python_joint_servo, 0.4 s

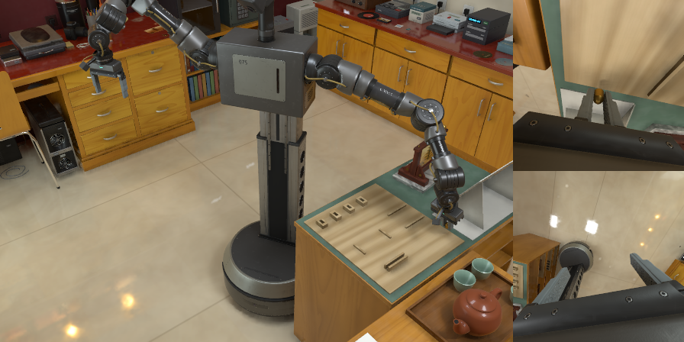R joints -15 137 18 107 -71 42 129, 421 -471 544, 0 0 -100, 0 -100 0, 110. L joints -2 77 -38 59 -59 -9 -145, 151 782 52, -29 18 -94, -53 -85 0, 18. Torso joints 853. Base. Camera 1674 660 1332, -74 -33 -59, -38 92 -3
right.servo_j([-0.256, 2.398, 0.311, 1.869, -1.231, 0.732, 2.244])
right.gripper.move(0.110)
left.servo_j([-0.042, 1.344, -0.668, 1.036, -1.035, -0.157, -2.530])
left.gripper.move(0.018)
torso.move(0.853)
base.move(0.000, 0.000, 0.000)

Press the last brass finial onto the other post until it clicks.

right.servo_j([-0.257, 2.397, 0.310, 1.868, -1.231, 0.732, 2.244])
left.servo_j([-0.254, 1.778, -0.926, 1.596, -0.663, 0.079, -1.862])
left.gripper.move(0.000)
